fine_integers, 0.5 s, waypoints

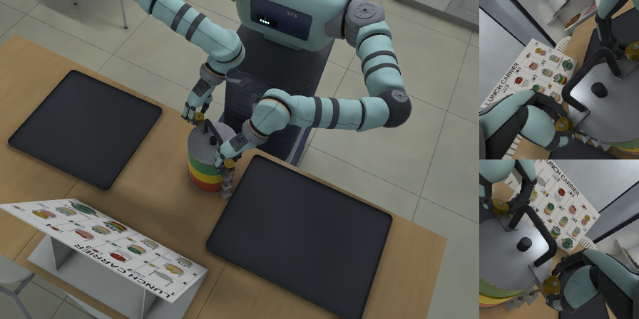R 523 -75 182, 0 0 -100, 91 -42 0, 26, tips 7 20 104, 21 59 105, 6 58 105. L 616 57 184, 0 1 -100, -81 59 0, 23, tips 14 -22 104, 21 -57 105, 5 -60 105. Base. Camera 1118 222 1125, -48 -13 -87, -40 91 8
52325,-7509,18208,26410,16980,-37,2570,733,2018,10384,2068,5913,10514,598,5782,10538,61553,5665,18395,-14219,27976,63,2317,1438,-2241,10409,2111,-5660,10521,495,-5976,10535,0,0,0

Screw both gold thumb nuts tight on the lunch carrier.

52211,-7409,18262,24475,19651,55,2766,1125,1894,10433,1964,5904,10516,590,5821,10538,61706,5739,18420,-17661,25983,76,2406,1427,-2239,10405,2089,-5639,10510,503,-5963,10524,6,2,2
